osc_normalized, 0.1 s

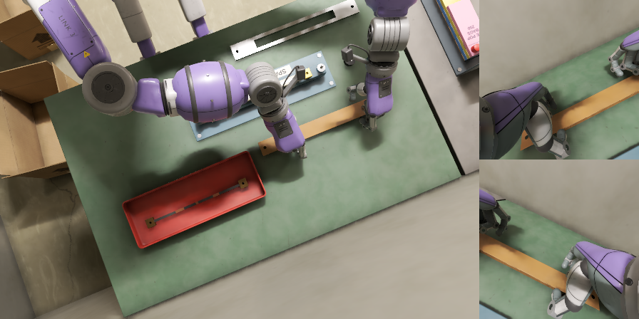R 569 183 9, 0 21 -98, 100 0 0, 29, tips 16 17 107, 16 77 108, 6 43 74, -10 40 66. L 570 351 10, 0 -20 -98, -100 0 0, 29, tips 16 -16 107, 16 -77 108, 6 -44 74, -10 -40 66. Base. Camera 649 -2 933, -8 4 -100, 38 92 1

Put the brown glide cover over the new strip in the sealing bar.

[-0.001, -0.001, -0.022, 0.000, 0.000, 0.000, 0.41, 0.000, 0.000, 0.000, 0.000, 0.000, 0.000, 0.000, 0.000, 0.000, 0.000, 0.000, 0.000, 0.000, -0.001, -0.019, -0.013, 0.006, 0.001, 0.41, 0.000, 0.000, 0.000, 0.000, 0.000, 0.000, 0.000, 0.000, 0.000, 0.000, 0.000, 0.000, 0.000, 0.000, 0.000]
